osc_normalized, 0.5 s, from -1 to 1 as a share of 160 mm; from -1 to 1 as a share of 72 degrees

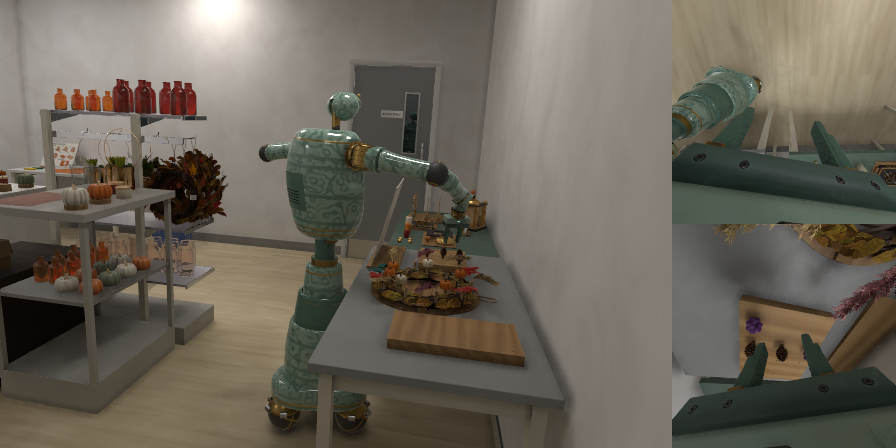R 453 -355 156, 6 26 -96, -96 26 1, 48. L 195 500 324, 0 0 -100, 83 55 0, 80. Base. Camera -1072 -1949 683, 49 85 -22, 87 -49 4

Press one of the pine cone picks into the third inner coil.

[0.578, 0.252, -0.240, 0.000, 0.000, 0.000, 0.13, 0.000, 0.000, 0.000, 0.000, 0.000, 0.000, -0.45, 0.000, 0.000, 0.000]
